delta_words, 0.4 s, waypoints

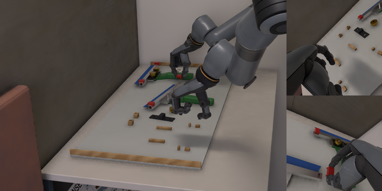R 116 590 1753, -1 100 0, -70 0 72, 6, tips 17 31 123, 25 62 125, 6 45 64, -14 43 56. L 105 549 1236, 1 100 0, 89 -1 -47, 30, tips 18 -15 108, 27 -78 109, 6 -44 75, -13 -40 67. Camera 650, -2 36 93, 100 5 0

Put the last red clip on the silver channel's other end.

R left 1 down 1 near 6 tipaway 1 close 6t503514496i499485495m500500500r500500500 L right 0 close 1t500500500i500500500m500500500r500500500
